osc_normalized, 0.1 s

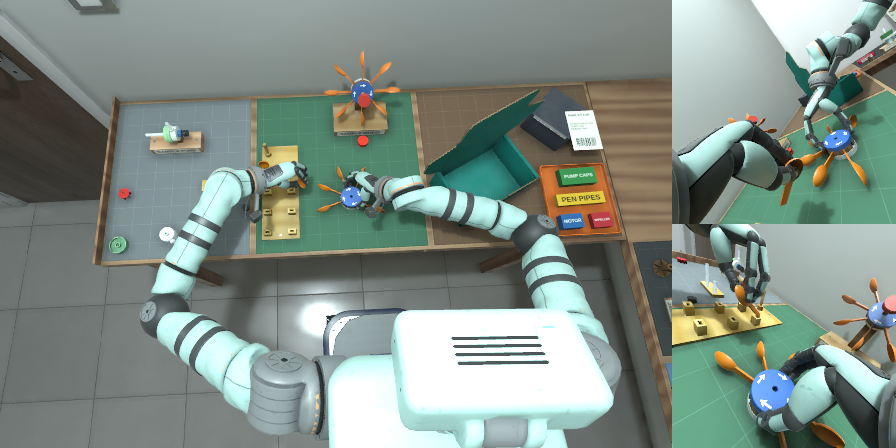R 498 86 30, -15 36 -92, 92 38 0, 49, tips 13 7 104, 18 70 105, 4 68 105. L 518 214 92, 6 -48 -87, -52 73 -44, 0, tips 13 -33 104, 18 -43 106, 4 -43 105. Base. Camera 161 147 967, 27 -1 -96, -5 -100 0

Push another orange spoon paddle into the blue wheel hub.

[0.000, 0.000, 0.000, 0.000, 0.000, 0.000, 0.14, 0.000, 0.000, 0.000, 0.000, 0.000, 0.000, 0.000, 0.000, 0.000, -0.040, -0.024, -0.012, 0.070, -0.111, -0.117, 1.00, 0.000, 0.000, 0.000, 0.000, 0.000, 0.000, 0.000, 0.000, 0.000, 0.000, 0.000, 0.000]
